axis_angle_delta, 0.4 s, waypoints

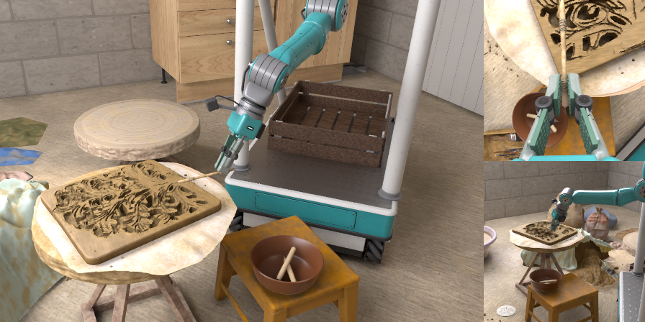R 816 -135 533, 37 -32 -87, -77 -64 -9, 8. Camera 1721 200 1059, -84 -27 -47, -32 95 3

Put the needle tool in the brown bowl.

position: -2.3 12.2 -0.8; rotation: 0.80 -0.14 0.59 5.5; gripper: 0.0
